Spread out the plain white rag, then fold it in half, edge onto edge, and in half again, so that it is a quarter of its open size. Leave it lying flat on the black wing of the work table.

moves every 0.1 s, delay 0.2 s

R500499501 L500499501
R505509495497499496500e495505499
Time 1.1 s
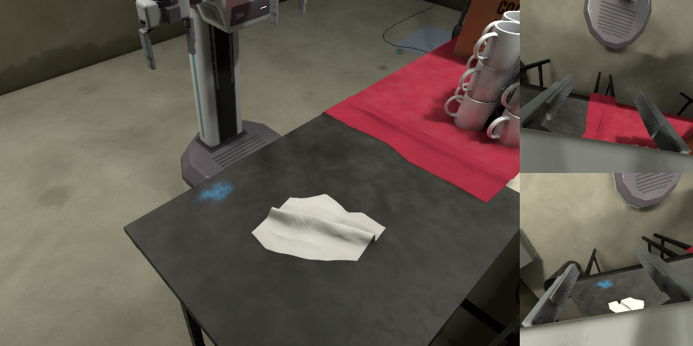C542 R447608471500600500575500566104e399528509 L522610541500600500575500566104e570526579

R512524487492498490500e482519495 L500500502
R518535481489498485500e472536487
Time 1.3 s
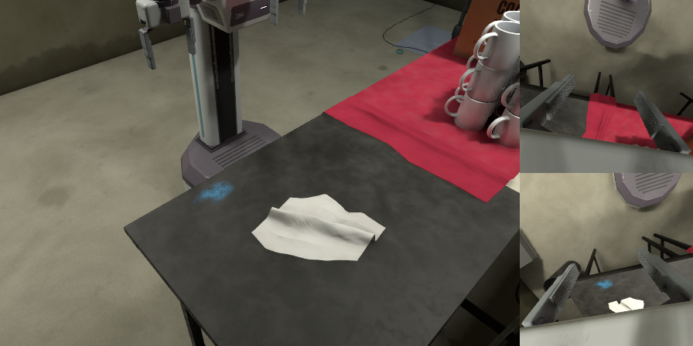C542 R447608471500600500575500566104e399528509 L522609540500600500575500566104e570526579

R520537479488497484497
R521538478488497484500
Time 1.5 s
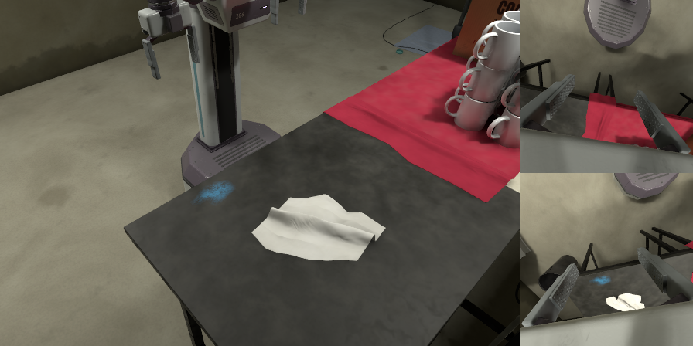C542 R450615467509599493574498568104e396531508 L522610541500600500575500566104e570526579

R521537478488497483500
R523534478488497483500
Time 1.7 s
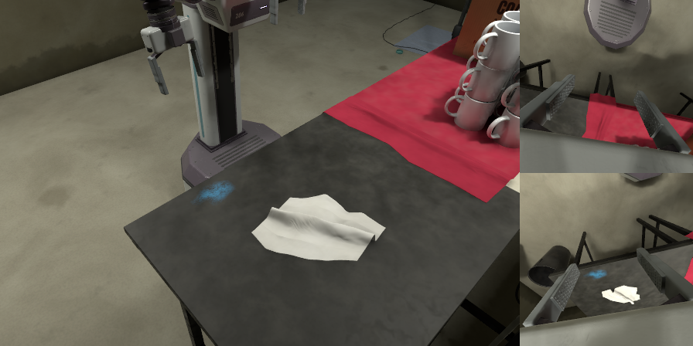C542 R454623462520597486572495569101e389540505 L522610541500600500575500566104e570526579

R526530478488497484500
R523522481490499489500
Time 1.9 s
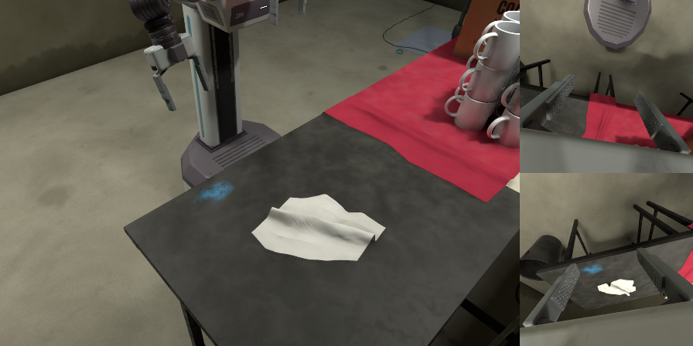C542 R458631457532592479570492571101e383552502 L522610541500600500575500566104e570526579

R518513485494503494497
R515507489497506498500e510534480
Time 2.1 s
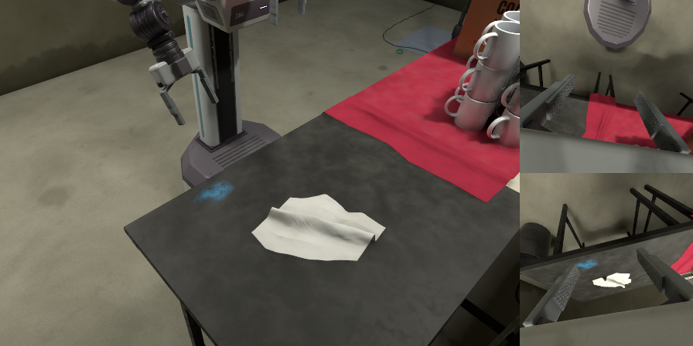C542 R464637453542586472567491573101e380564499 L522610541500600500575500566104e570526579

R514505490498506500500e514554474
R512506490499506500500e520568472
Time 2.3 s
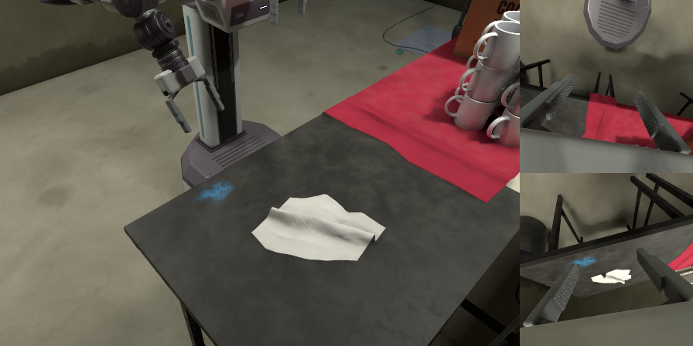C542 R467639449544584468569491572098e380570497 L522610541500600500575500566104e570526579

R511506490499507500500e523555476
R513505489499507500500e525531479 L500499501
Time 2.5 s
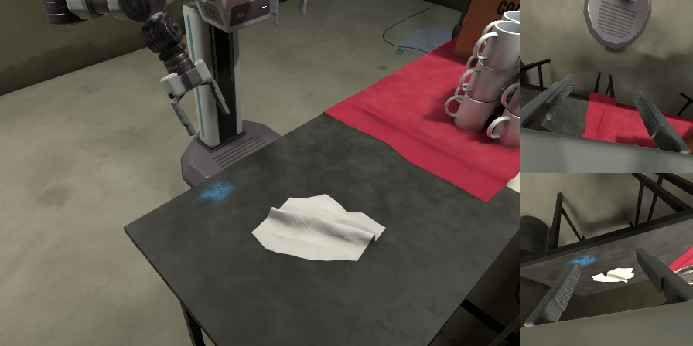C542 R470640447542584466572492569098e383580492 L522610541500600500575500566104e570526579

R517503487498508501500e527513479
R520503486498508501500e528504479
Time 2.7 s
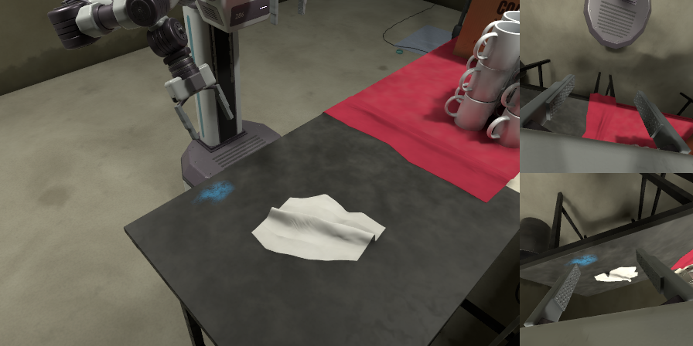C542 R472642445541584463576491565098e387592487 L522610540500600500575500566104e570526579

R521502486499508501500e529497480
R521502484499509501497e529494481
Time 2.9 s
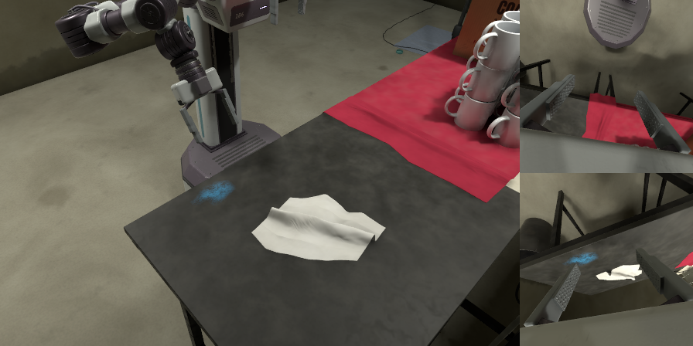C542 R476643442538583460579493561098e392595483 L522610541500600500575500566104e570526579

R528503478498513501500e539490477
R537505470497517501497e554486473
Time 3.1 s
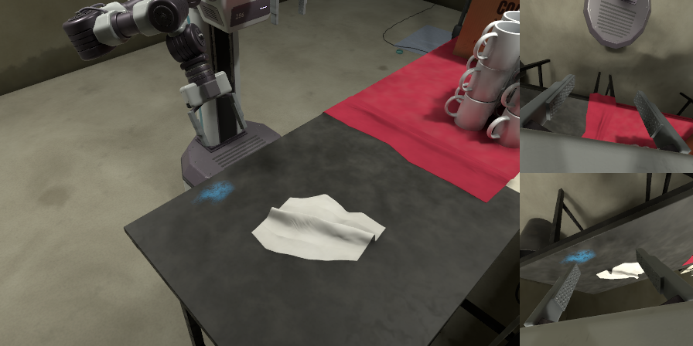C542 R481644438535584458583493556098e398595479 L522609541500600500575500566104e570526579

R544505466497519501500e566485474
R544506466497519501500e569486479 Le499502499
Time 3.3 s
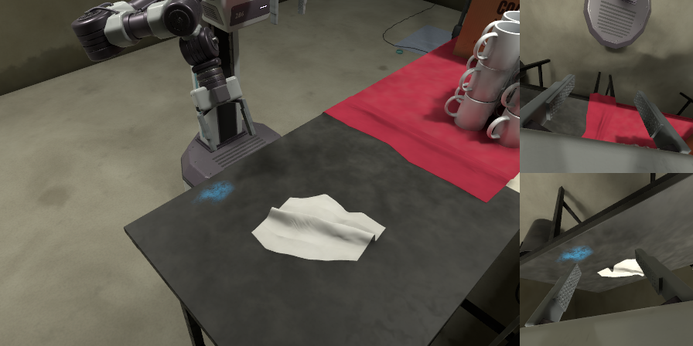C542 R487645433530583453588494547094e406593474 L522609541500600500575500566104e570525579

R544506467497519501500e572483485
R542507467497519501497e573480492
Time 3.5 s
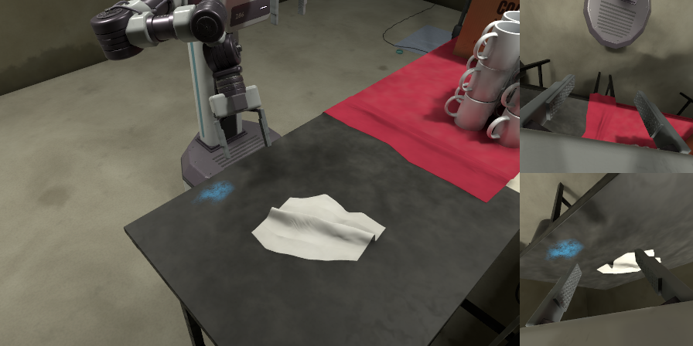C542 R496646425523583448594496535093e419589468 L522610540500600500575500566104e570526579

R543506466497519501500e577481499
R542506467497518501500e579493505
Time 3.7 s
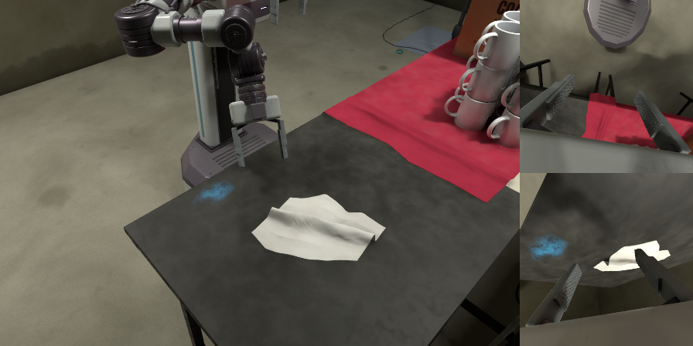C542 R505648418514582444598497522092e433586465 L522610540500600500575500566104e570526579

R541510469497517501500e580505512
R536517474498515501500e577511519
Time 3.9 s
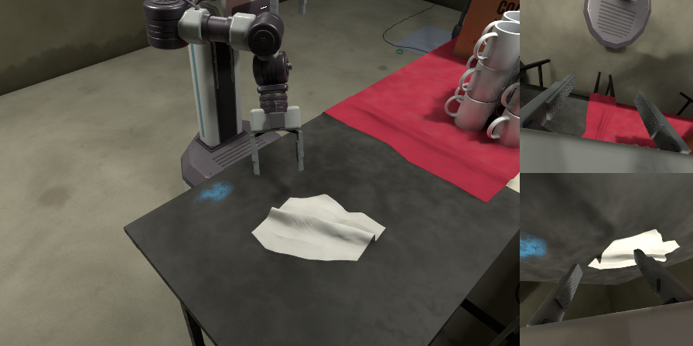C542 R514649410506581441600499508090e449581464 L522609541500600500575500566104e570526579

R529521480498512500500
R523522485498509500500
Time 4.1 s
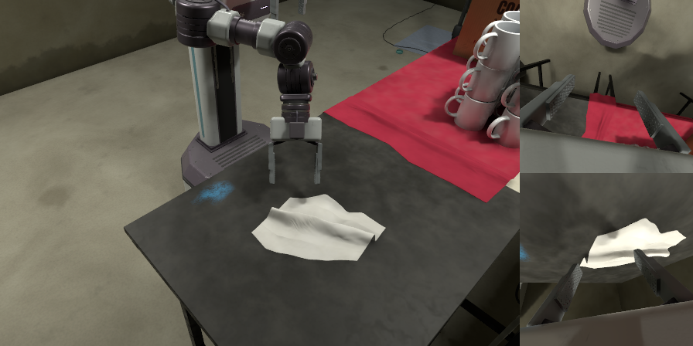C542 R522652403498580440600500496090e466581467 L522610541500600500575500566104e570526579

R515520491499506500500
hold
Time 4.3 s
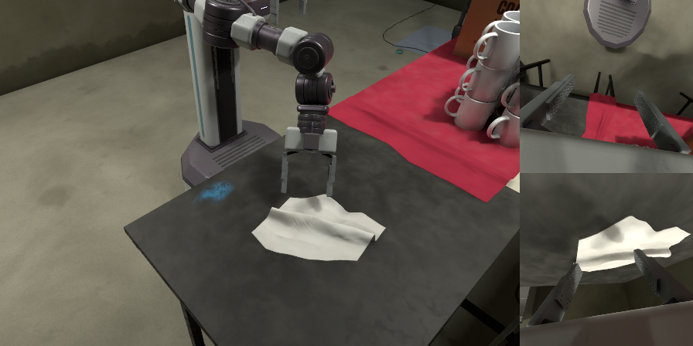C542 R527656399492579439599500488090e480584471 L522610541500600500575500566104e570526579

hold
hold
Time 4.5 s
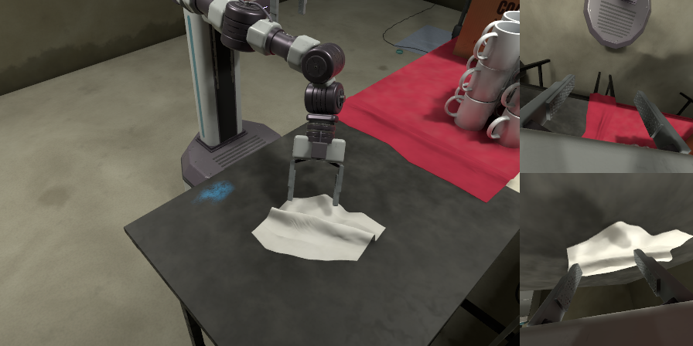C542 R530659397490579439599500484090e490588476 L522610541500600500575500566104e570526579

R499501502
hold
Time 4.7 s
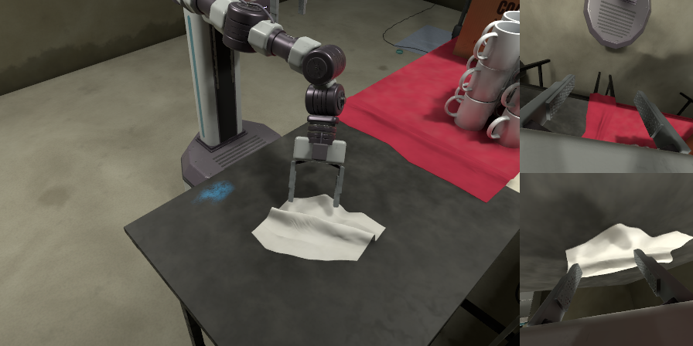C542 R530659397490579439599500484090e491589476 L522610541500600500575500566104e570526579

hold
R500500503
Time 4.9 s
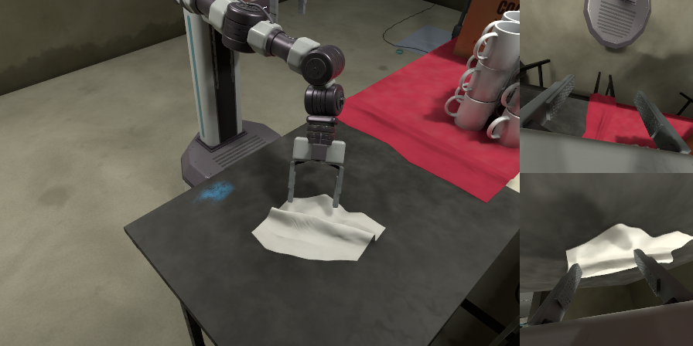C542 R530660397490579439599500484090e491589476 L522610541500600500575500566104e570526579

R499502503
R499504502
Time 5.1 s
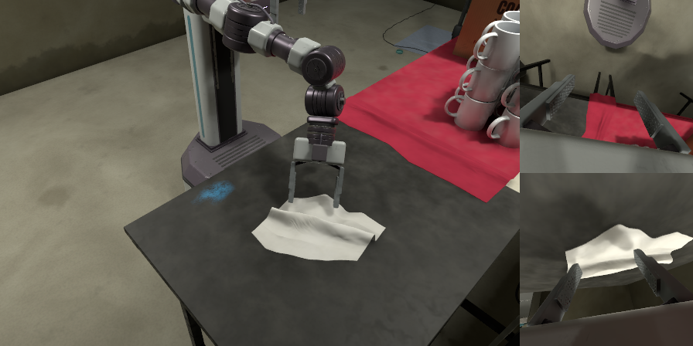C542 R531660397490579439599500484090e491589476 L522610541500600500575500566104e570526579

R499505502
R499505502
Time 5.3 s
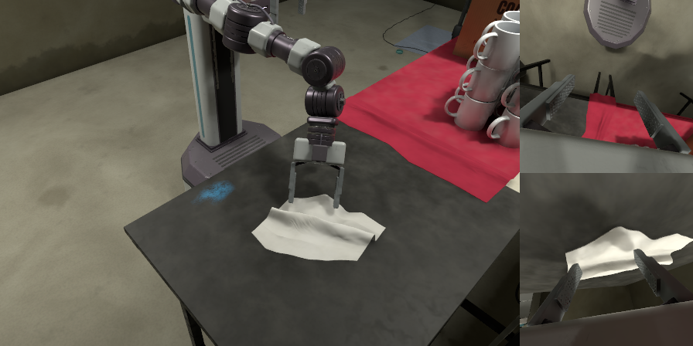C542 R531661397490579439599500484090e491589476 L522610541500600500575500566104e570526579

R499505502
R499505502
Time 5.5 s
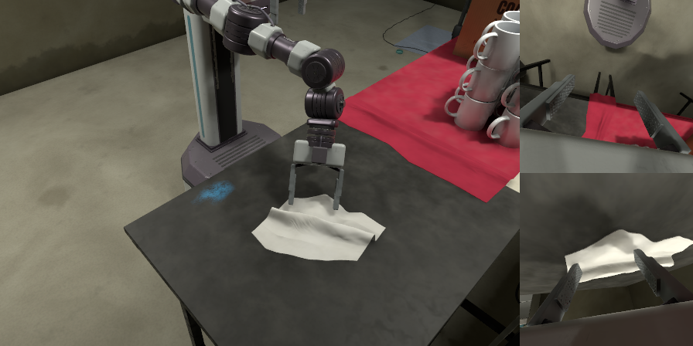C542 R531662397490579439599500484090e492590476 L522610541500600500575500566104e570526579

R499505502
R499499502
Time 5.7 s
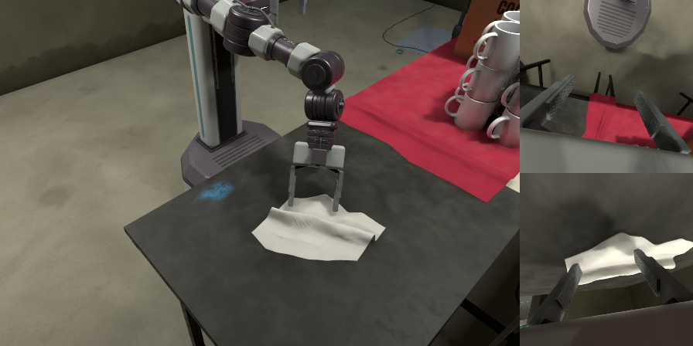C542 R531663397490579439599500484090e492591477 L522610541500600500575500566104e570526579

hold
hold
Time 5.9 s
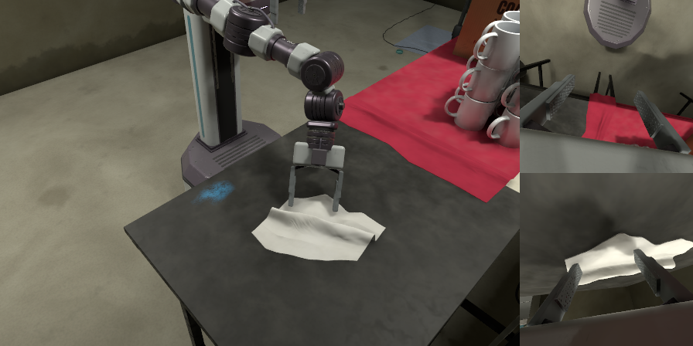C542 R531663397490578439599500484090e492592477 L522609541500600500575500566104e570526579

hold
hold
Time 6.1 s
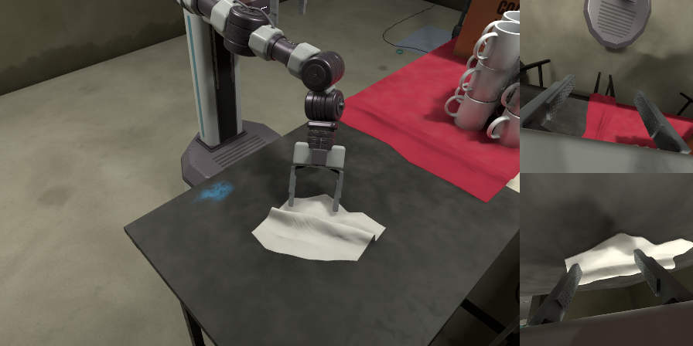C542 R531663397490579439599500484090e492591477 L522610540500600500575500566104e570526579

hold
R498500503
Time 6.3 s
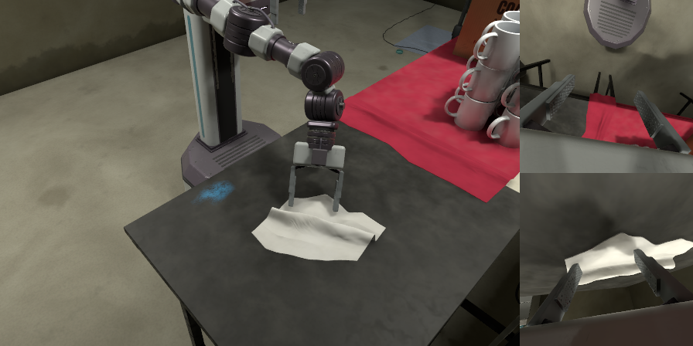C542 R531663397490579439599500484090e492591477 L522610541500600500575500566104e570526579

R498502504
R498502512500497500500
R497502522501493500500
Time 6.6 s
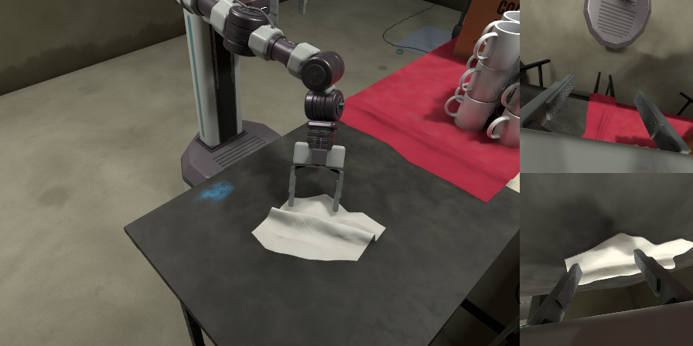C542 R531663397490579439599500484090e492591476 L522610541500600500575500566104e570526579

R494502530501489500500
R491502534501488500500
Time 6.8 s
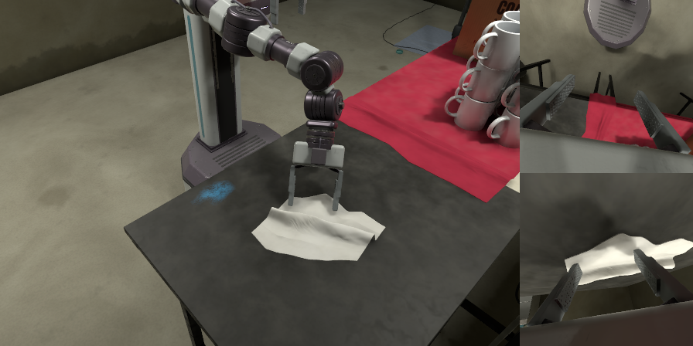C542 R531663398491578438599500486090e489591475 L522610541500600500575500566104e570526579

R488502536501487500500
R486502535501487500500
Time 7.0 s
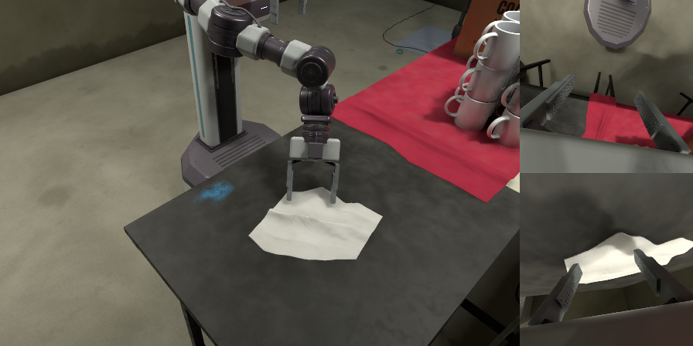C542 R530663404496578438600500493090e480589471 L522610541500600500575500566104e570526579

R483502533501487500500e462498490
R480502532501487500500e462497492
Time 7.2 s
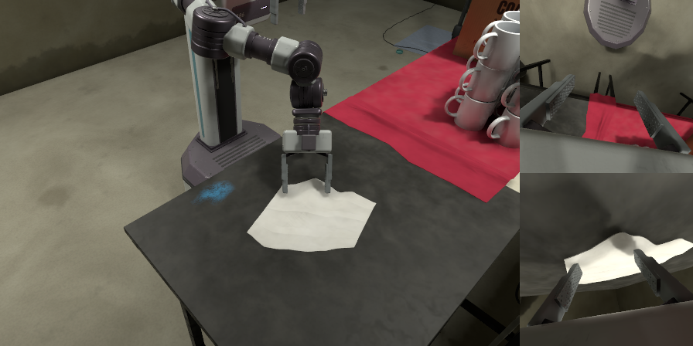C542 R528663411502578438600500502090e471589468 L522610541500600500575500566104e570526579

R476502530501487500500e459498494
R474502528501487500500
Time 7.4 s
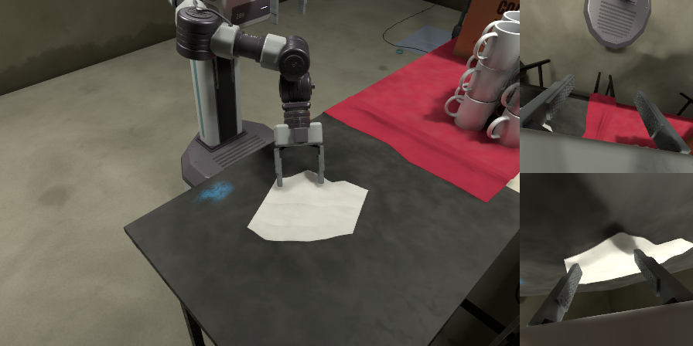C542 R524663417507578438599500512090e463588466 L522609541500600500575500566104e570526579

R471502524501487501500
R470502522501487501500
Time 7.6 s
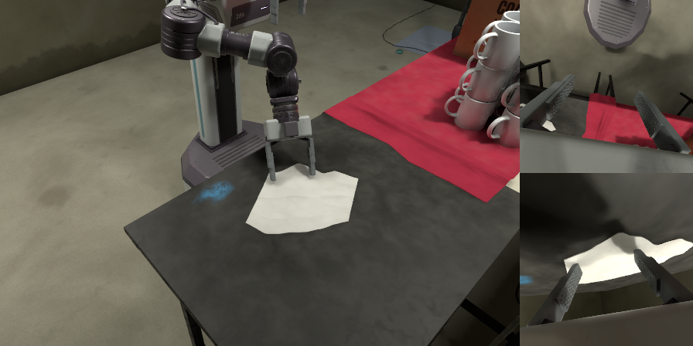C542 R520663423513578439598500521090e454587464 L522610541500600500575500566104e570526579

R471502518501488500500
R474502514501490500500
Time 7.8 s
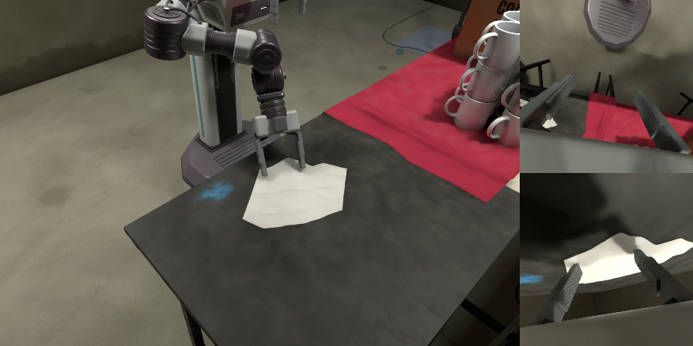C542 R514663428519578440595500530090e445587464 L522610541500600500575500566104e570526579

R483502509501494501500
hold
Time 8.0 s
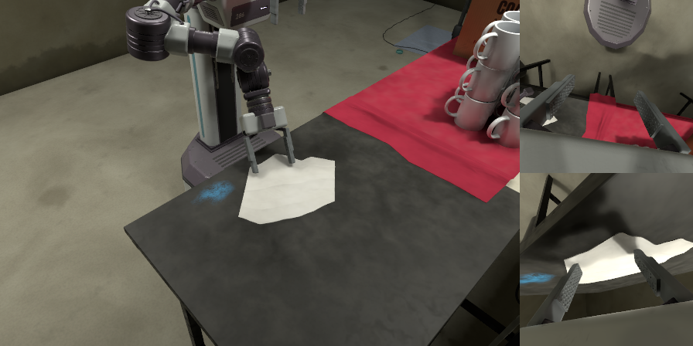C542 R509663432524578442592500538090e435588465 L522610541500600500575500566104e570526579

hold
hold
